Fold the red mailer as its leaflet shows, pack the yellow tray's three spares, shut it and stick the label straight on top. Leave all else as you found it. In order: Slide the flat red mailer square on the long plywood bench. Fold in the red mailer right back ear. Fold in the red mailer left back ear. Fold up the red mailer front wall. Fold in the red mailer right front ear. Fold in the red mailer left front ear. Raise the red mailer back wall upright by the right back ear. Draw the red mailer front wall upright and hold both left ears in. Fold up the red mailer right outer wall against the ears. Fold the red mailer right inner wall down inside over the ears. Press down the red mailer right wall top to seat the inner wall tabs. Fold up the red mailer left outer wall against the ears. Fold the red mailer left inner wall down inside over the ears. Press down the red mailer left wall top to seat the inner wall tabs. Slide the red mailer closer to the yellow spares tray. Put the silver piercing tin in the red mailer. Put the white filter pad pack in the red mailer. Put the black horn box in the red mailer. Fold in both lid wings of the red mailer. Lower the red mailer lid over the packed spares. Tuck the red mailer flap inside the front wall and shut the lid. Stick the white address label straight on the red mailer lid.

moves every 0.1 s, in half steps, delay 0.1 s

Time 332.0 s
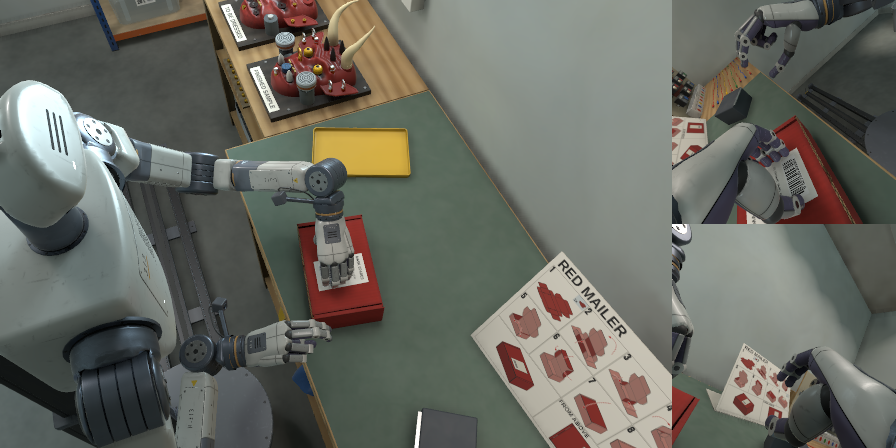C558 R491754342587549510549413501045t515517624i524577626m507577626r490541566l478539560e439753253 L495768392496600497481502598061t515492625i521417626m504414625r488417622l473414609e422747440

L493458581t500499500m500501500
L491464598
L491466604e485474543
L491468604m500501500e483464553
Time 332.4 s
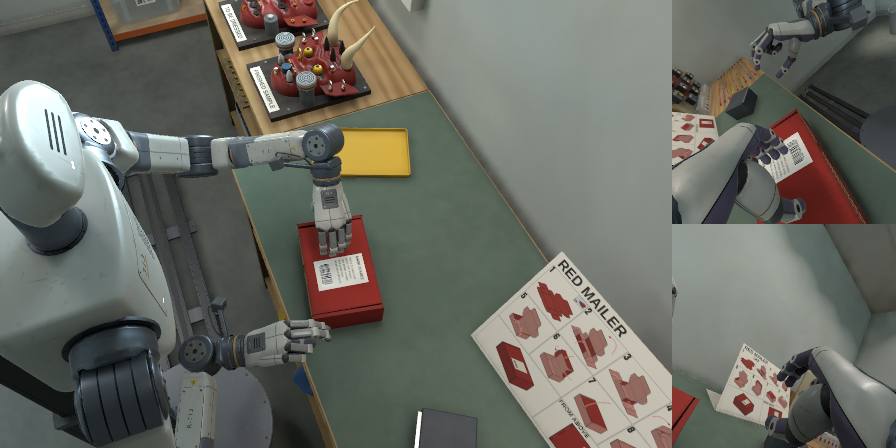C558 R491754342587549510549413501045t515517624i524577626m507577626r490541566l478539560e438753253 L493760411496600497481503598061t515491624i521416626m504415625r488415622l473413609e419741449

L491466602e484452562
L491464604e484448561
L491472582e487458544
L496488542
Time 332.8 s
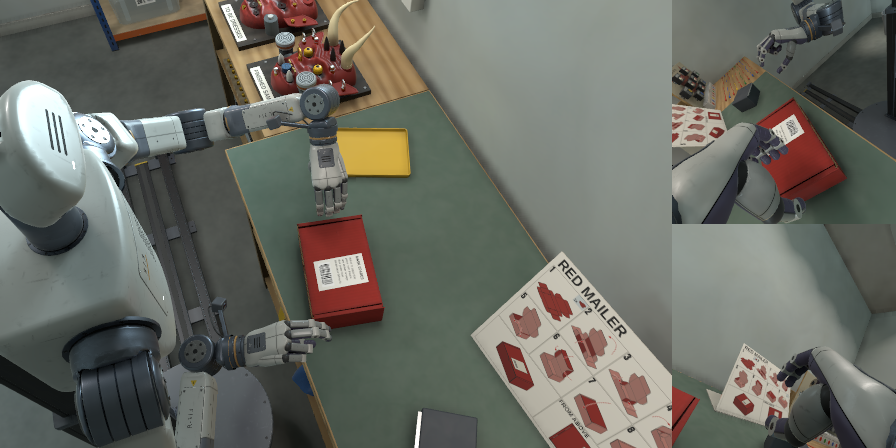C558 R491754342587549510549413501045t515517624i524577626m507577626r490541566l478539560e438753253 L491754431496600496481503598060t515491624i521416626m504416625r488415622l473413609e416732460

hold
hold
L501500498
hold
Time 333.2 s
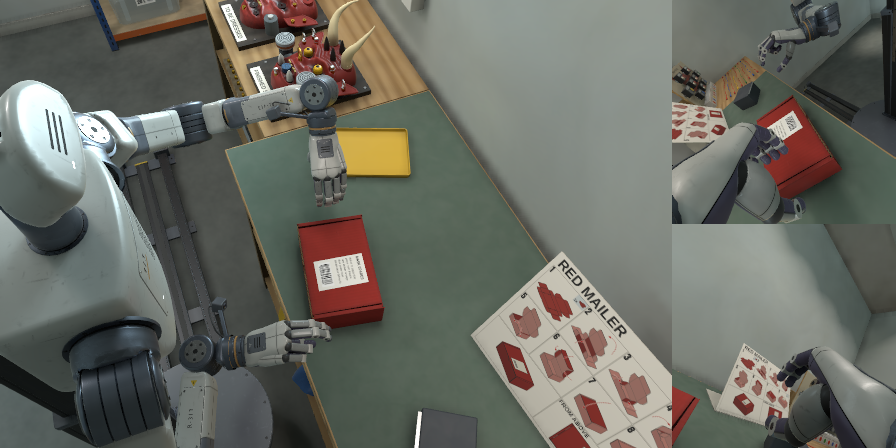C558 R491754342587549510549413501045t515517624i524577626m507577626r490541566l478539560e438753253 L491753432495600497481502598060t515491624i521416626m504416625r488415622l473413609e416731461

hold
hold
hold
hold
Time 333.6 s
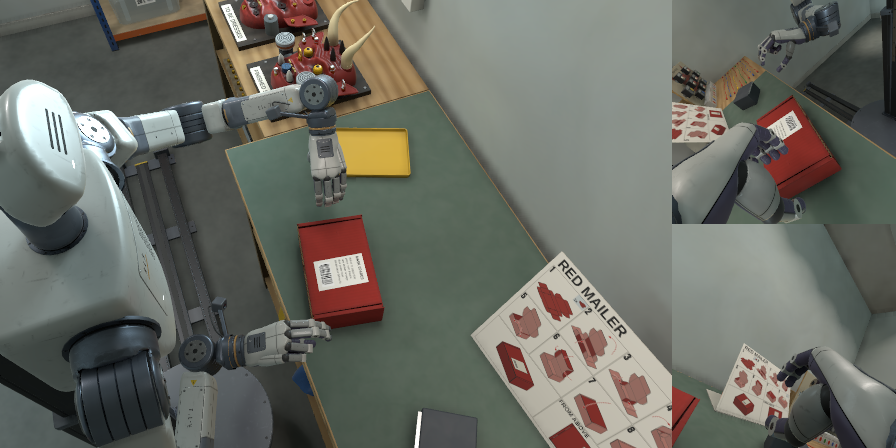C558 R491754342587549510549413501045t515517624i524577626m507577626r490541566l478539560e438753253 L491753432495600497481502598060t515491624i521416626m504416625r488415622l473413609e416731461

hold
hold
hold
hold
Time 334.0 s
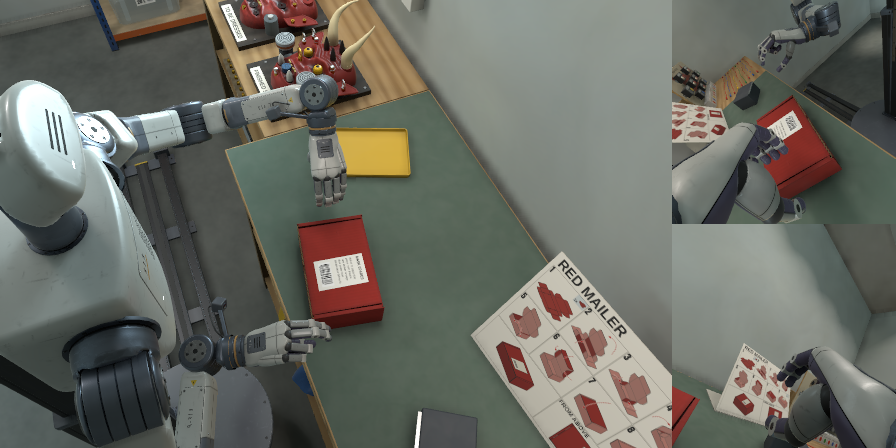C558 R491754342587549510549413501045t515517624i524577626m507577626r490541566l478539560e438753253 L491753432495600497481502598060t515491624i521416626m504416625r488415622l473413609e416731461

hold
hold
hold
hold
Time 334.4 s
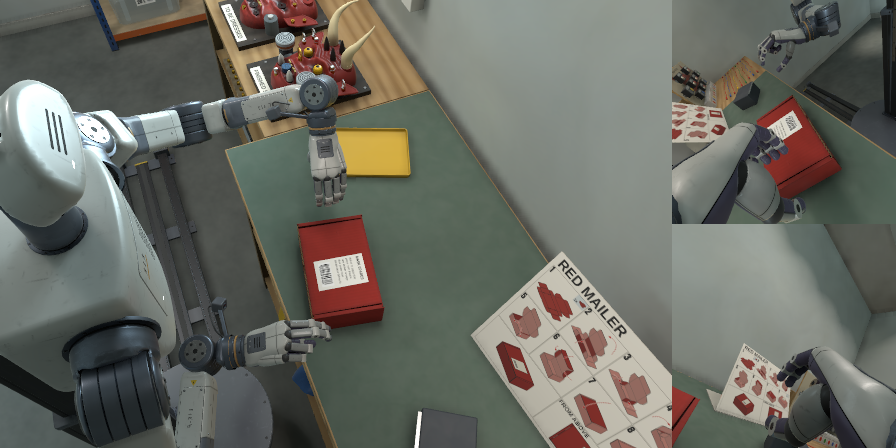C558 R491754342587549510549413501045t515517624i524577626m507577626r490541566l478539560e438753253 L491753432495600497481502598060t515491624i521416626m504416625r488415622l473413609e416731461

done
